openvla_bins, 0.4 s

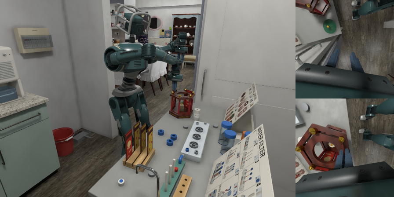R 205 -69 1333, -1 93 37, -90 -17 40, 4. L 291 -333 1534, -1 93 37, -55 -31 78, 36. Base. Camera 1436, 1 -93 -37

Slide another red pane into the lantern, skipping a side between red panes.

128 135 131 128 128 128 0 128 128 128 128 128 128 83 128 128 128
